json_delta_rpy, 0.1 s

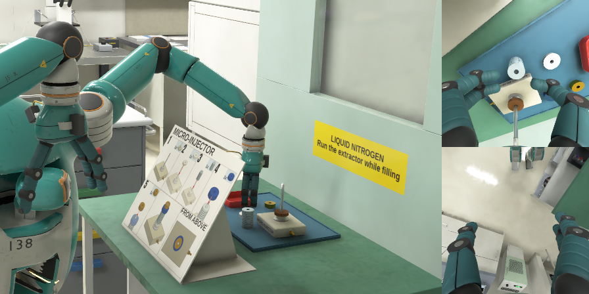R 354 -114 326, 0 0 -100, 0 100 0, 126, tips 0 -75 146, 12 74 147, -12 74 147. L 214 634 77, 0 0 -100, -50 87 1, 45, tips 0 32 130, 12 -31 131, -12 -31 131. Base. Camera 1189 -831 696, -57 78 -26, 80 60 3

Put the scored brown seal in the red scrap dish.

{"left": {"position": {"x": 5.1, "y": 3.1, "z": 7.9}, "rotation": {"roll": 0.0, "pitch": 0.0, "yaw": -3.8}}}
